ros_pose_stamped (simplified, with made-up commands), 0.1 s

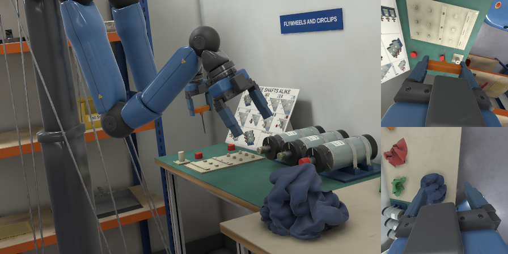R 506 -306 330, 43 -9 -90, -65 -72 -24, 94. L 236 590 230, 5 9 -99, -81 -57 -10, 75. Camera 595 -1547 562, -19 97 -18, 98 17 -11
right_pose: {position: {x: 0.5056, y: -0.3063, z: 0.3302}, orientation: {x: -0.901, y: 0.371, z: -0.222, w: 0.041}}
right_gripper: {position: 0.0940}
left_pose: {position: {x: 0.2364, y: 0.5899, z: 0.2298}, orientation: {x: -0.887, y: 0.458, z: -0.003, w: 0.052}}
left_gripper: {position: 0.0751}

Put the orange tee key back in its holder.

right_pose: {position: {x: 0.5059, y: -0.3060, z: 0.3301}, orientation: {x: -0.901, y: 0.371, z: -0.222, w: 0.040}}
left_pose: {position: {x: 0.1894, y: 0.6193, z: 0.2139}, orientation: {x: -0.888, y: 0.459, z: 0.004, w: 0.033}}
left_gripper: {position: 0.0652}
